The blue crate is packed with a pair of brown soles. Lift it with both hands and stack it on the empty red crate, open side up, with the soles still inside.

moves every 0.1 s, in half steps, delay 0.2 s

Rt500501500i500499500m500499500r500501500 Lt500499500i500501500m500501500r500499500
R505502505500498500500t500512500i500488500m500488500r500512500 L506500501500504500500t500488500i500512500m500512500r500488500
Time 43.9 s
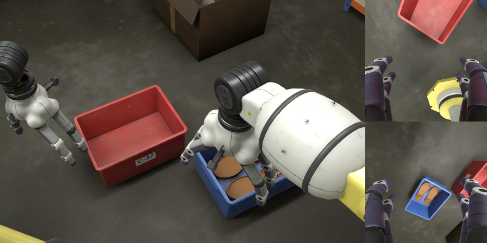C553 R528713364500600500415500552202t530383735i529616735m471616735r471384735e587616263 L388737408500600500585500448202t529617735i529383735m471383735r471617735e283598403

R513504512500496500500 L518502500502508500500
R523510520502492500500t500510500i500489500m500489500r500511500 L537506502504516499500t500490500i500511500m500511500r500489500
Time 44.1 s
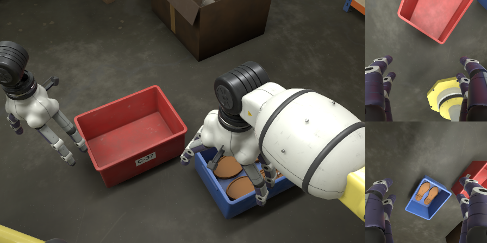C553 R528713364500600500415500552202t530384735i529616735m471616735r471384735e587616263 L388737408500600500585500448202t529616735i529384735m471384735r471616735e283598403

R532514528502490500500t500506499i500490499m500490499r500510499 L551508501506524499500t500494500i500511500m500511500r500489500
R542516536503486497500t500505500i500489500m500489500r500511500 L566510502506530499500t500495500i500511500m500511500r500489500e559506510
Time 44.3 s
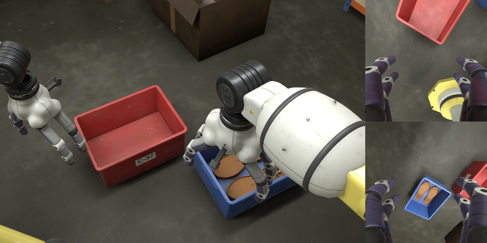C553 R530713366500600500414500550185t530395735i529605735m471605735r471395735e587616263 L390737408500600501583500444185t529606735i529395735m471395735r471605735e285598403

R550518543503484497500t500506500i500489500m500489500r500511500 L574512503507534496500t500494500i500511500m500511500r500489500e563508509
R552520544505482497500t500507500i500489500m500489500r500511500 L578510504507536496500t500493500i500511500m500511500r500489500e563512509
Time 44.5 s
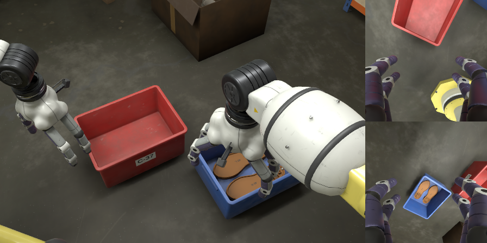C553 R534715369500600500412500547175t530398735i529599735m471599735r471401735e588617264 L396738409500600502577501437176t529602735i529401735m471401735r471599735e289599405

R550522545505484497500t500508500i500489500m500489500r500511500 L578512502507536496500t500492500i500511500m500511500r500489500e561518509
R550522545505484497500t500508500i500489500m500489500r500511500 L580512501509536494500t500492500i500511500m500511500r500489500e559514506
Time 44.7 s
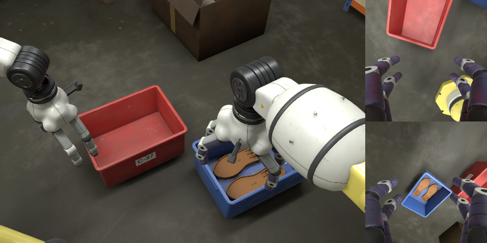C553 R539717373500600501409500541165t530402735i529592735m471592735r471408735e588618266 L404739409501600504568502427165t529598735i529407735m471407735r471593735e297600406

R552520544505484497500t500509500i500489500m500489500r500511500 L578512504509536494500t500492500i500511500m500511500r500489500
R555522546507482496500t500509500i500488500m500488500r500512500 L580512503509536494500t500492500i500511500m500511500r500489500
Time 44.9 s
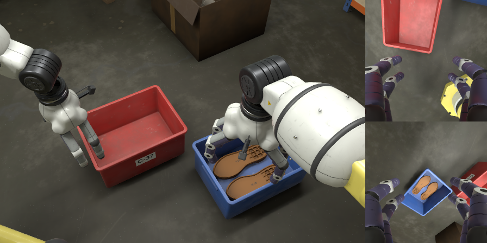C553 R544719378501600502406500535152t530407735i529585735m471585735r471415735e588620267 L412741410502600506558504419153t529593735i529414735m471414735r471586735e304602407

R553524546507484496500t500509500i500488500m500489500r500511500 L580514503509536494500t500491500i500511500m500511500r500489500
R552524544507484496500t500509500i500488500m500488500r500512500 L580516503509536494500t500491500i500511500m500511500r500488500e550522504
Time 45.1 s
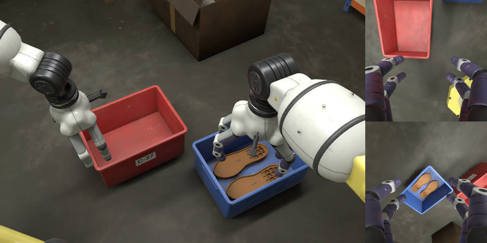C553 R550721383501600503404500529140t530413735i529579735m471579735r471421735e588621269 L420742410504600509547506412141t529588735i529421735m471421735r471579735e310604407

R552522544507484494500t500509500i500488500m500488500r500512500 L580514503509536494500t500490500i500512500m500512500r500488500e549516500
R555524546507482494500t500510500i500488500m500488500r500512500e495508517 L580514503509536494500t500490500i500512500m500512500r500488500e551522501
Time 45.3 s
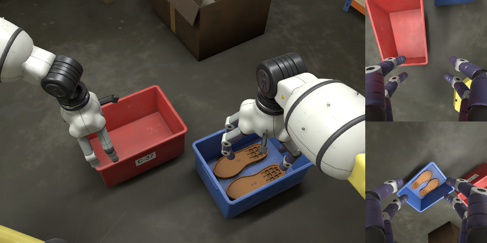C553 R555724388501600505403500523127t530419735i529571735m471572735r471428735e588623271 L429743411506599510535508407129t529582735i529427735m471427735r471573735e317607408

R553528548505482495500t500510500i500488500m500488500r500512500 L580516503509536494500t500490500i500512500m500512500r500488500e551524499
R555526546505484495500t500510500i500488500m500488500r500512500 L578516504509536494500t500491500i500512500m500512500r500488500e545526501
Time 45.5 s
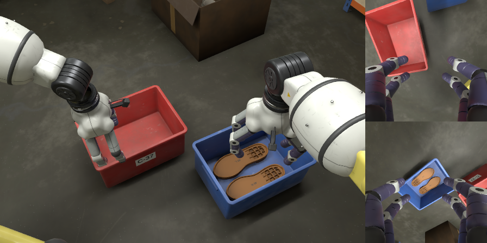C553 R560726392501600506401500516114t529424735i529564735m471564735r471436735e588625273 L437745411509599512523510403116t529576735i529434735m471434735r471565735e323609408

R553524546507484496500t500511500i500488500m500488500r500512500 L581512505509536494500t500489500i500512500m500512500r500488500e547526500
R553526546507484496500t500512500i500489500m500488500r500511500 L580514503509536494500t500488500i500511500m500511500r500490500e543532499
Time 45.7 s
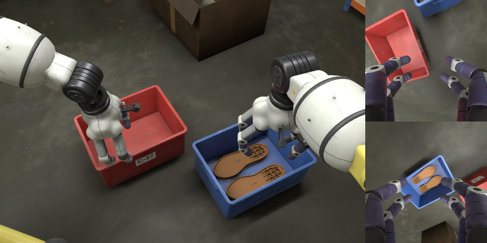C553 R566729397501600507400501509101t529431735i529557735m471558735r471442735e587626276 L445747412511599513510512401103t529570735i529442735m471442735r471558735e329612408

R554534544507482494500t500512500i500495500m500495500r500505500 L580520503509538494500t500488500i500506500m500506500r500495500e545534499
R552530544507482494500t500512500i500496500m500495500r500505500 L579516506509536494500t500488500i500504500m500504500r500496500e540532498
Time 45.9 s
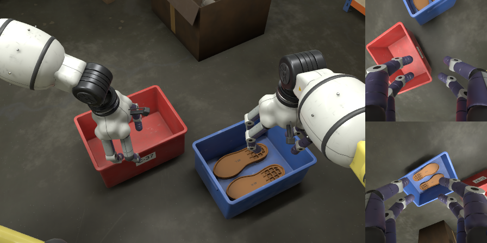C553 R571731402501600509400501503087t529438735i529550735m471551735r471450735e586627279 L454747412514598514497514401089t529563735i529449735m471449735r471551735e334615408

R553524546509484494500t500512500m500498500 L581512505509536492500t500499499i500502499m500502499e542530495
R555536548507484494500t500502500i500493499m500493499r500507499 L579522506509536494500t500494499i500511498m500511498r500489498e544536495
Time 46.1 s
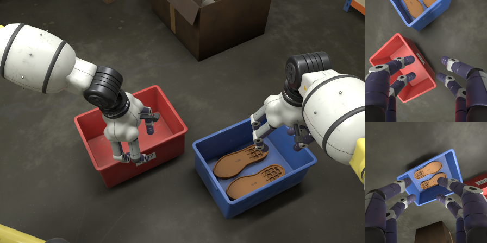C553 R576735406501600510400501497075t529446735i529546735m471546735r471453735e586630282 L462750412516598514483517403077t529555735i529453735m471453735r471548735e339619408

R553536546507484494500t500508498i500483496m500484496r500516496 L579522506509536494500t500494500i500501500m500501500r500499500e540540496
R553532546507482496500t500503500i500500499m500501500r500499500 L581520505509538494500t500490499i500509498m500509498r500490498e542540493
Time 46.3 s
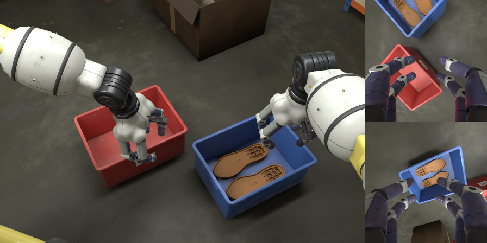C553 R582738411501599511400502491067t529453735i529545735m471545735r471456735e585632285 L470751413519597514471519406073t529553735i529454734m471454734r471546735e345622407

R553536546507484496500t500503500i500505501m500505501r500495501 L581520507509538492500t500497500i500495501m500495501r500505501e543544493
R555540546507484494500 L579522506510536492500e541544491
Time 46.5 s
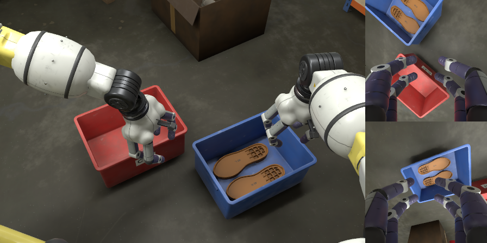C553 R587741416501599512401503484055t529455734i529536733m471536733r471464733e584635289 L479753413521597513459521411064t529547734i529458734m471458734r471542734e350627407

R553542546507484494500 L577524506511534494500e541548489
R553548548507484494500 L581528505511536494500e544552487
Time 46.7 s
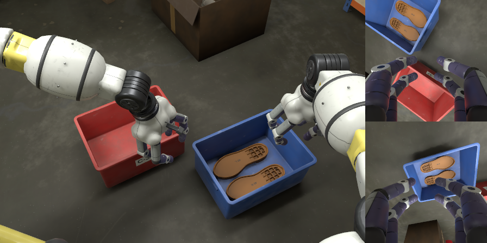C553 R593745420500599514402503478060t529456734i529542734m471542734r471458734e583638293 L487756414524596512447523418061t529545734i529459734m471459734r471541734e355632406

R555554548507484494500 L581532507509536494500e547552482
R555562546507484492500 L579538508509536492500e547554480
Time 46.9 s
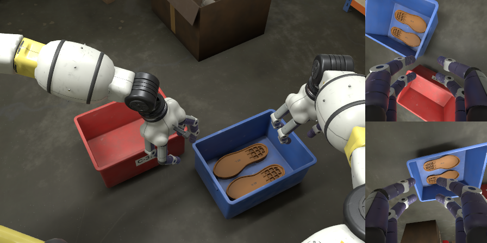C553 R598749425499599515404504472063t529456734i529544735m471544735r471456735e581642297 L495758414527596511437526427065t529546734i529455735m471455735r471545735e360637404

R553568546507484492500 L579538508510534492500
R546576541507486492500 L569544506510530492500
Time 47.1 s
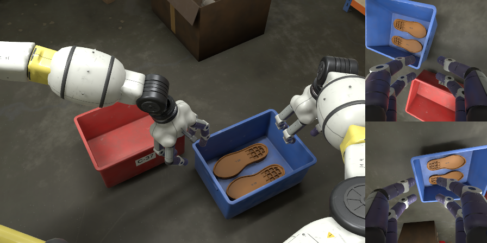C553 R603755430498599516406504466063t529456734i529544735m471544735r471456735e578647303 L503762415529595509428528436066t529546734i529455735m471455735r471546735e366644402

R535582529505490493500 L552548503509522494500
R523564520505494493500 L532536506507512494500
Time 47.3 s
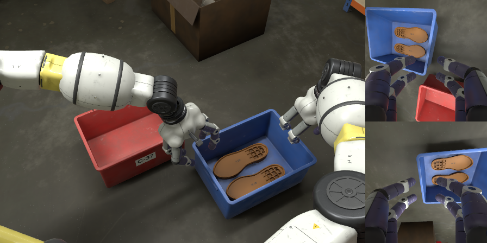C553 R608762435498598517409505460063t529456734i529544735m471544735r471456735e574653309 L512765415531595508421530447066t529546734i529455735m471455735r471546735e371650399

R513544514 L517524505505506495500
R506528507 L505516503
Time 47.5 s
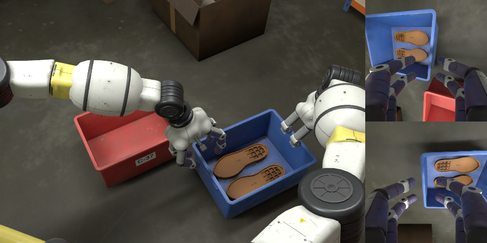C553 R611771437498598518410506456063t529456734i529544735m471544735r471456735e570661314 L516771415532595507417531453066t529546734i529455735m471455735r471546735e376657397

R502514502
hold
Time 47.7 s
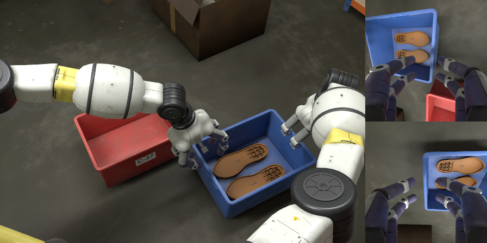C553 R612774438498598519411507456063t529456734i529544735m471544735r471456735e568665317 L518773416533594507417533455066t529546734i529455735m471455735r471546735e378660396

hold
R500504500t500501500i500499500m500499500r500501500 L500504500i500501500m500501500r500498500
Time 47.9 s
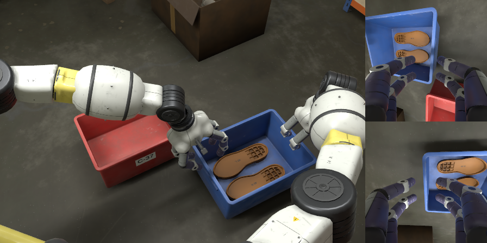C553 R613776438500598519410508456063t529456734i529544735m471544735r471456735e568666317 L518773416534594508417534455066t529546734i529455735m471455735r471546735e377660396

R502518500t500505500i500495500m500495500r500505500 L502518500t500496500i500505500m500505500r500494500
R504532501 L506530501
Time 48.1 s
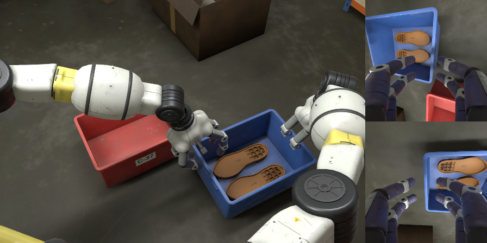C553 R613775438500598519410509456063t529456734i529544735m471544735r471456735e569665316 L518773416534594508417534455066t529546734i529455735m471455735r471546735e377660396

R504552501t500505500i500495500m500495500r500505500 L506550501t500496500i500505500m500505500r500495500e512526489
R502568500t500505500i500495500m500495500r500505500 L504564501t500496500i500505500m500505500r500495500
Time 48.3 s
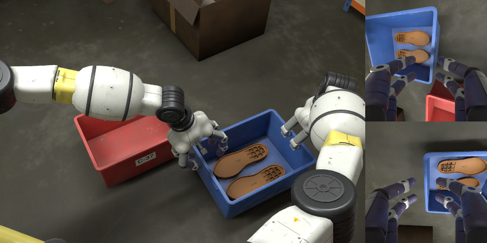C553 R613777438500598519410509456057t529459734i529542735m471541735r471458735e569666316 L518775416534594508417534455062t529544734i529457735m471457735r471543735e377661396

R500570502i500495500m500495500r500505500 L502568500t500496500i500505500m500505500r500495500
R501566504t500504500i500495500m500495500r500505500 L500564500t500496500i500505500m500505500r500495500
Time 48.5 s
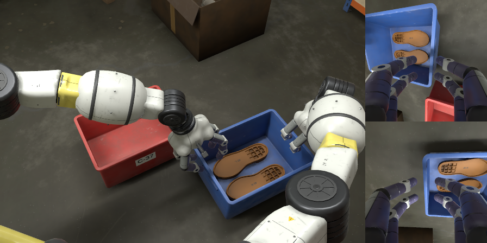C553 R613783438499598519410508456052t529461734i529539735m471539735r471461735e567669318 L518781416534594507417533455056t529542734i529460735m471460735r471540735e379664395

R502554502t500504500i500495500m500495500r500505500 L500554500t500496500i500505500m500505500r500495500
R500542500t500504500i500495500m500495500r500505500 L498540502t500496500i500505500m500505500r500495500
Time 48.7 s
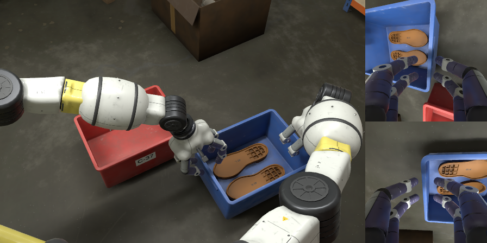C553 R613790438499598519410508456046t529464734i529536735m471535735r471464735e565674320 L519788416534594507417533455050t529539734i529463735m471463735r471537735e380669393

R502520500t500504500i500495500m500495500r500505500 L500518502t500496500i500505500m500505500r500495500
Rt500504500i500495500m500495500r500505500 Lt500496500i500505500m500505500r500495500
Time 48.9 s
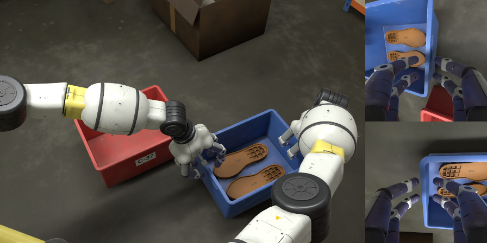C553 R613796438499598519410508456040t529467734i529533735m471533735r471467735e562679322 L519793416534594507417533455045t529536734i529466735m471466735r471534735e381673392

Rt500504500i500495500m500495500r500505500 L500502498t500496500i500505500m500505500r500495500
Rt500504500i500495500m500495500r500505500 Lt500496501i500505500m500505500r500495500
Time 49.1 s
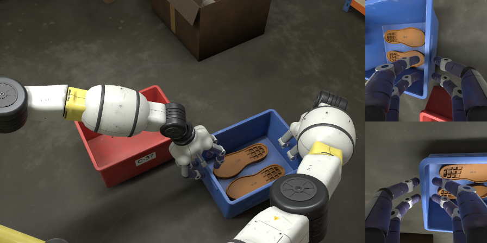C553 R614797438500598519410508456035t529469734i529530735m471530734r471470735e561680322 L519794416534594508417534455040t529534734i529469734m471469735r471531735e381675392

Rt500504500i500495500m500495500r500505500 Lt500496501i500505500m500505500r500495500
R500500500t500504500i500495500m500495500r500505500 L500498502t500496500i500505500m500505500r500495500
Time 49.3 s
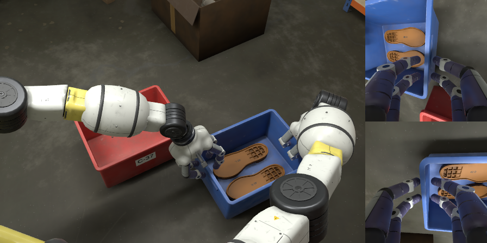C553 R614797438500598519410509456029t529472734i529527735m471527735r471473735e561680322 L519795416534594508417534455034t529531734i529472734m471472735r471528735e381675392

Rt500504500i500495500m500495500r500505500 Lt500494500i500505500m500505500r500495500
Rt500504500i500495500m500495500r500505500 Lt500494500i500505500m500505500r500495500
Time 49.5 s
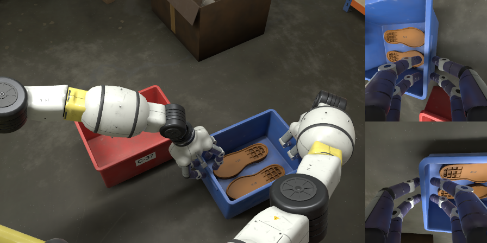C553 R614797438500598519410509456024t529474734i529524735m471524735r471476735e561680322 L519795416534594508417534455029t529529735i529475735m471474735r471525735e381675392

Rt500504500i500495500m500495500r500505500 Lt500495500i500505500m500505500r500495500
Rt500504500i500495500m500495500r500505500 Lt500494500i500505500m500505500r500495500
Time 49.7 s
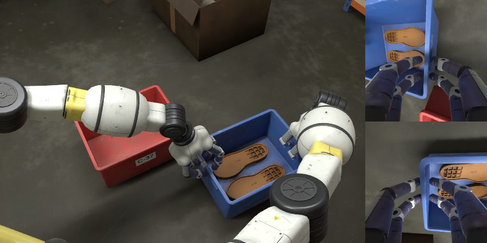C553 R614797438500598519410509456019t529477734i529521735m471521735r471479735e561680322 L519794416534594508417534455022t529525735i529477735m471477735r471522735e381675392

Rt500504500i500495500m500495500r500505500 Lt500494500i500505500m500505500r500495500
Rt500504500i500495500m500495500r500505500 Lt500495500i500505500m500505500r500495500
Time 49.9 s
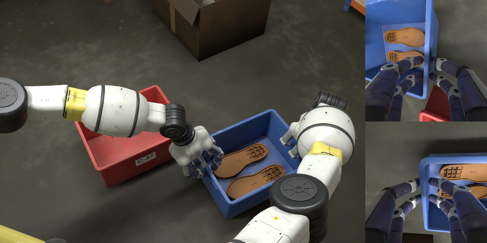C553 R614798438500598519410509456013t529480734i529518735m471518735r471482735e561680322 L519795416534594508417534455016t529522735i529480735m471480735r471519735e381675392

Rt500504500i500495500m500495500r500505500 Lt500494500i500505500m500505500r500494500
Rt500504500i500500499m500500499r500505500 Lt500495500i500505500m500505500r500500499
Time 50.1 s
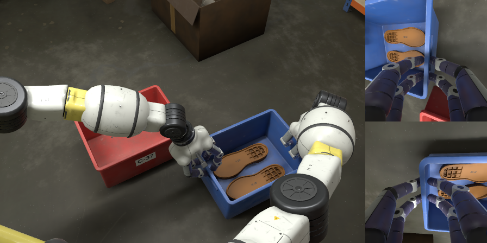C553 R614797438500598519410509456008t529482734i529516735m471516735r471485735e561680322 L519795416534594508417534455009t529518735i529483735m471483735r471517735e381675392

Rt500504501i500501500m500501500r500504500 Lt500498500i500505500m500505500
Rt500504501r500500499 Lt500496498i500505498m500505498r500493497
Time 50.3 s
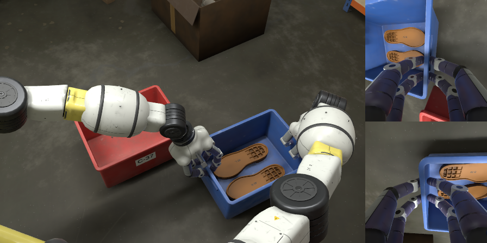C553 R613797438500598519410509456004t529485734i529514735m471514735r471487735e561680322 L518795416534594508417534455004t529515735i529486735m471486735r471515735e381675392

Rt500505500r500500499 Lt500488494i500516492m500516492r500481493
Rt500504497i500491496m500491496r500510496 Lt500480490i500526486m500525486r500470487
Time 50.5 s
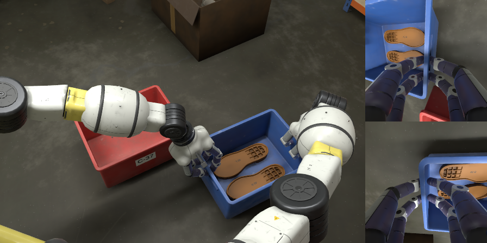C553 R614797438500598519410509456003t530487735i529515735m471515735r471488735e561680322 L519794416534594508417534455002t529515735i529487735m471488735r471516734e381675392

Rt500511493i500480491m500480491r500521491 Lt500478490i500529485m500529485r500469486
Rt500518490i500470485m500470485r500531485 Lr500470486
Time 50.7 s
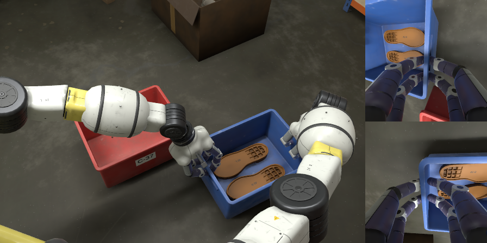C553 R614797438500598519410509456001t529489735i529516735m471515735r471488734e561680322 L519795416534594508417534455000t529513734i529488734m471489734r471513734e381675392

Rt500519491r500531485
Rt500518491 Lt500481490
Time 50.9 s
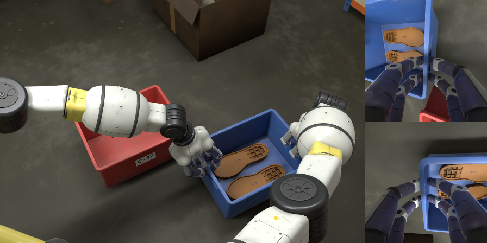C553 R614798438500598519410509456000t529489733i529513734m471513734r471490734e561680322 L518795416534594508417533455000t529512734i529489734m471489734r471512734e381675392

R500496500 L500496500
R500484500 L500484500
R500468500 L500470500
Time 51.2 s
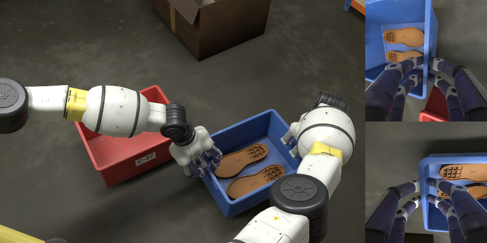C553 R614798438500598519410508457000t529490733i529512733m471513734r471490734e561681322 L518795416533594508417533455000t529512734i529489734m471489734r471512734e381675392

R500450500 L502450502
R500438502 L500440502
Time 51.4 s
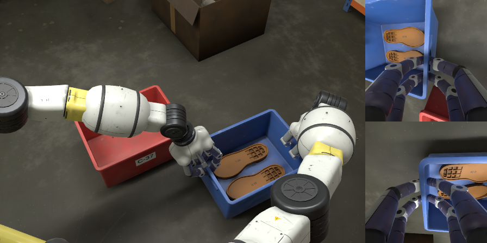C553 R614797438500598519410508457000t530490733i529512733m471513734r471490734e562680322 L518794416533594508417533455000t529512734i529489734m471489734r471512734e381675392

R500434500 L500430500
R500432500 L500430498
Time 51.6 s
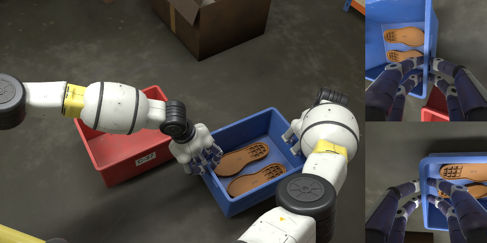C553 R614792438500598519410509457000t530490733i529512733m471512733r471490735e564677320 L519789416534594508417534455000t529512733i529489734m471488734r471511733e380672393

R500424498 L500422498e488456513
R500416500 L500416500t500481492i500529485m500530484r500473487e488452511
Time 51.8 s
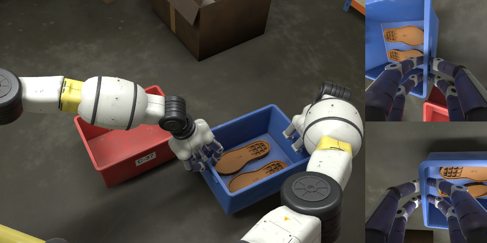C553 R613786438500598519410508457000t530490733i529512733m471512733r471489735e565673319 L518783416534594509417534455000t529512733i529488734m471488735r471511733e379668394

R502410500i500473487m500474488r500532483 L500406500e488448511
R500398500 L500396500e486446511
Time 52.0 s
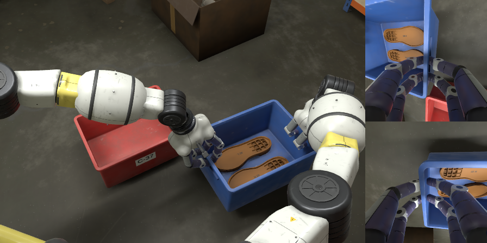C553 R613778438500598519410508457000t530490733i529512733m471512733r471489735e567668318 L518775416534594509417534455000t529512733i529488734m471488735r471511733e378664395

R500388500e513438483 L500386500e486440511
R500382500e509436486 L500382500e487438507
